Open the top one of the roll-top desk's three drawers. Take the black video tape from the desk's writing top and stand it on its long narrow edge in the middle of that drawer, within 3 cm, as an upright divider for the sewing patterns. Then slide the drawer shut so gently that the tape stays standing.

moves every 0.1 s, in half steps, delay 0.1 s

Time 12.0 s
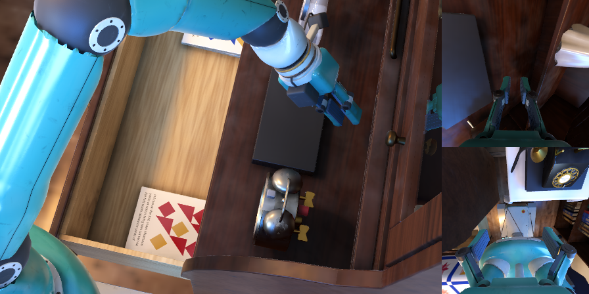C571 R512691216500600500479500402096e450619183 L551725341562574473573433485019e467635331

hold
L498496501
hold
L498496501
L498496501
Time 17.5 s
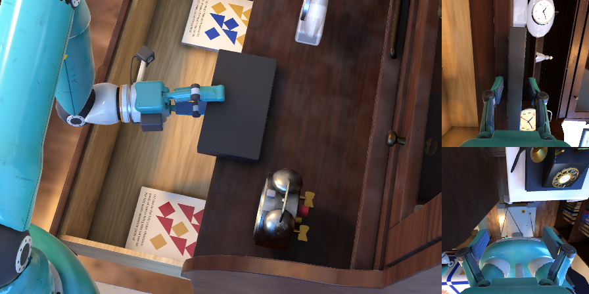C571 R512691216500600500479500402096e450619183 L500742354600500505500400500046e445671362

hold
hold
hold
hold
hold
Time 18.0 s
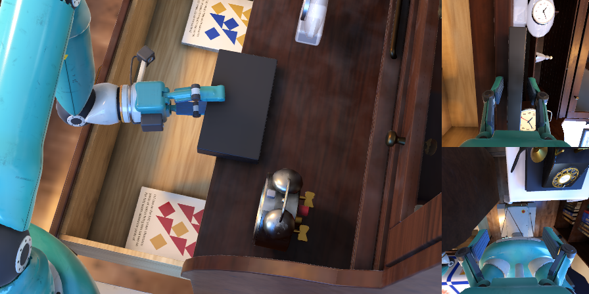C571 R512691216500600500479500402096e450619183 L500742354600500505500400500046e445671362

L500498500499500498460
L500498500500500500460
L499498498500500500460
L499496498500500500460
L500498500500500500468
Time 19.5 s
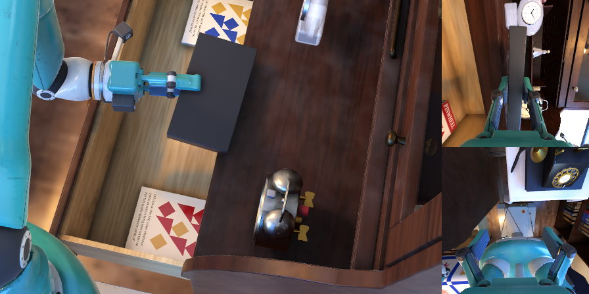C571 R512691216500600500479500402096e450619183 L488736358600508496507401489024e436660360

L438482526526522516500
L448488523526522516500
L465494519525522515500
L480498514525522515500
L491502511526520516500
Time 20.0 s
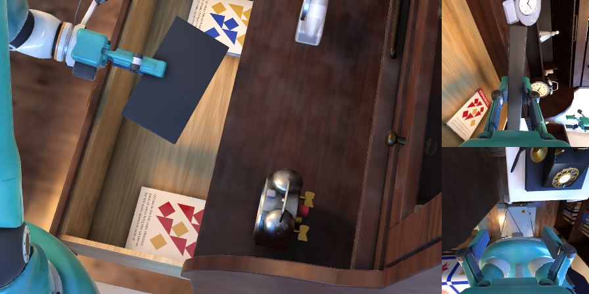C571 R512691216500600500479500402096e450619183 L474733364595525480517408464024e428650355

L497506509526520516500
L500506510526522516500
L501506509526522516500
L500504510525520515500
L498506508523520516500
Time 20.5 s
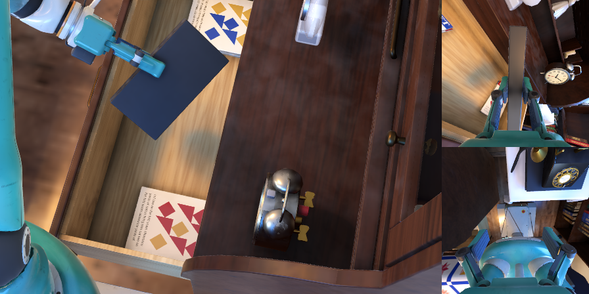C571 R512691216500600500479500402096e450619183 L474735367584546471520423439024e431645352

L498506508524520517500
L498506508526522516500
L500504510525522515500
L498504511525520515500
L500506510526520516500
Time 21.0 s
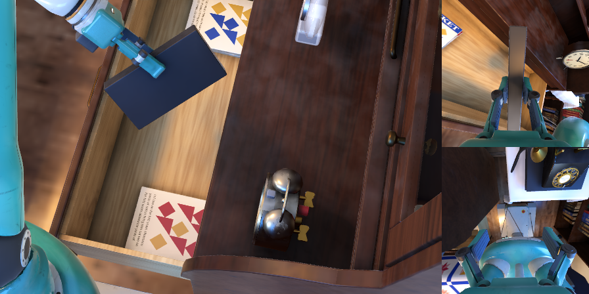C571 R512691216500600500479500402096e449619183 L474737369569564468516442420024e435640348

L500506510526520516500
L500506510524522517500
L497506509524522517500
L498510508526520516500
L503516508525520515500
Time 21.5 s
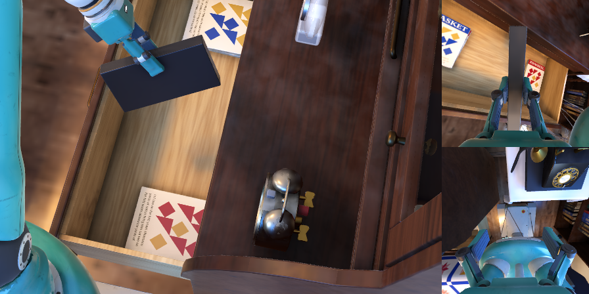C571 R512691216500600500479500402096e450619183 L473740372552581473506465407024e439636344

L507528507525522515500
L509542506524522517500
L512552504524522517500
L517558503525520515500
L516564501522518514500
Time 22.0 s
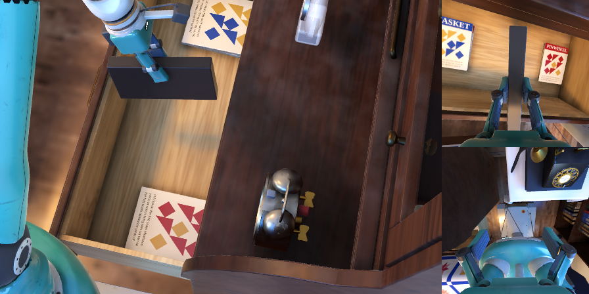C571 R512691216500600500479500402096e449619183 L476751374534593484490487401024e444637344

L514568500518514512500
L514574500513510508500
L516576499508506504500
L522568497507504503500
L532556493506504501500
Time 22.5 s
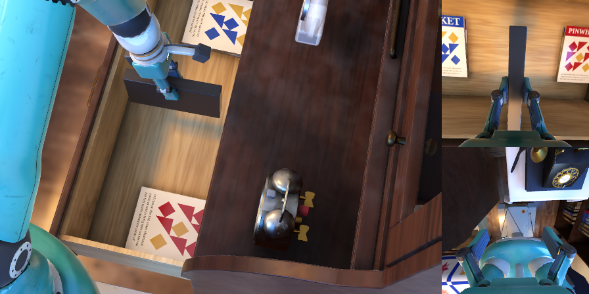C571 R512691216500600500479500402096e449619182 L480772374525597493481498402024e452648350

L544542489
L553530488
L553520488
L546514490500500500500
L534508493
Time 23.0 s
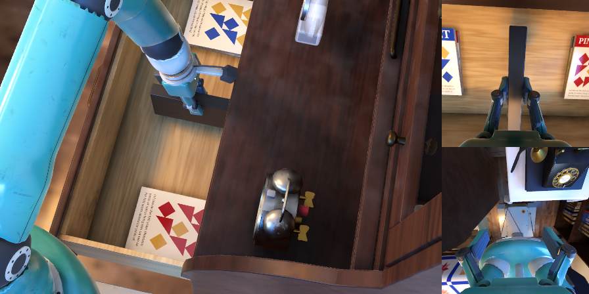C571 R512691216500600500479500402096e449619183 L493782371524597495479500402024e460658353

L521504495
hold
L503498501
hold
hold
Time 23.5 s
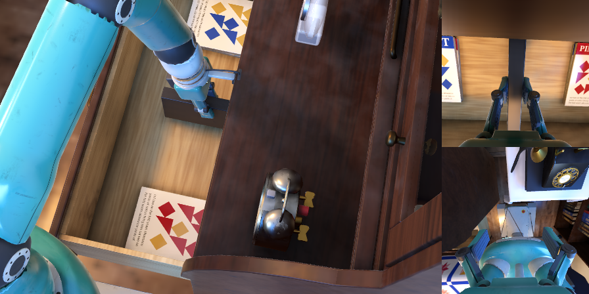C571 R512691216500600500479500402096e450619183 L497784370524597495479500402024e464660352

L497500499
L497508499
L500516500
L500518500
L500514500
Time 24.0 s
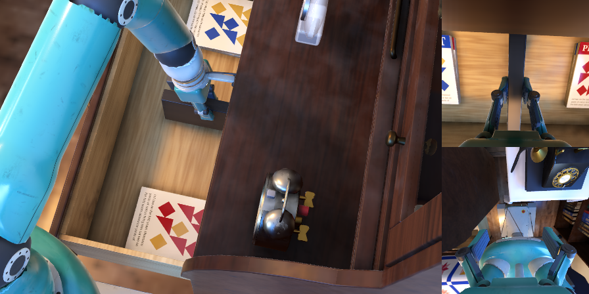C571 R512691216500600500479500402096e450619183 L497787370524597495479500402024e464663353

L498510501
L498504501
L500500500500500500500
hold
hold
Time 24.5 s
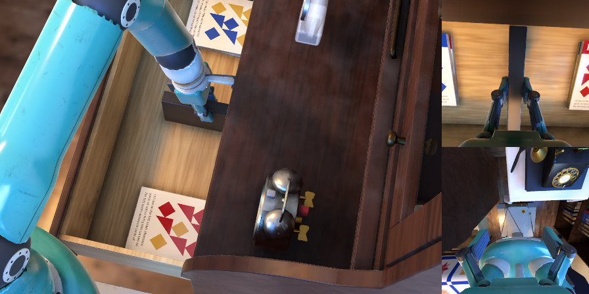C571 R512691216500600500479500402096e450619183 L497789370524597495479500402024e465665354

L502502499500500500522
hold
hold
L500500500
hold
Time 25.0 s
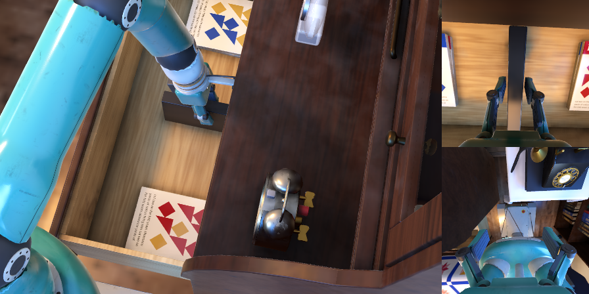C571 R512691216500600500479500402096e450619183 L497789370524597495479500402042e465665354

hold
L500496500
L500490500
L497480499
L496466501
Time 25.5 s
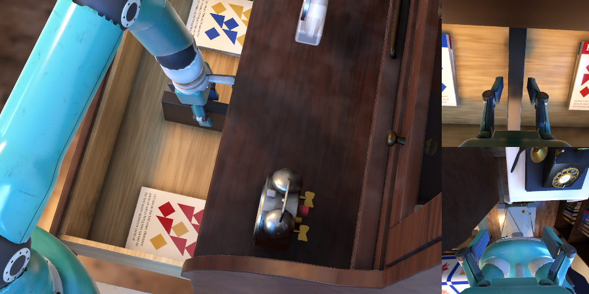C571 R512691216500600500479500402096e450619183 L497788370524597495479500402046e465665354

L492454503
L483444504499500498500
L472438505499500496500
L454436510497500492500
L437438514498500489500
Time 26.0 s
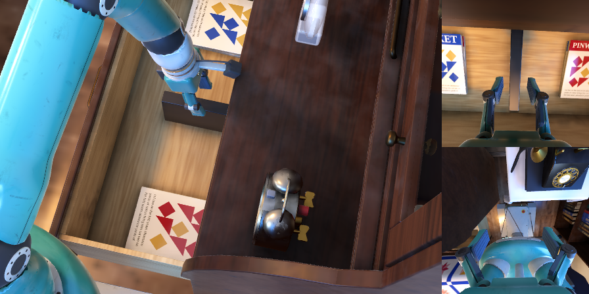C571 R512691216500600500479500402096e450619183 L492775371526596495479500402046e460654351

L424442516497500488500
L416444516497500485500
L413448518497500485500
L410458521495502486500
L405472521495502486500
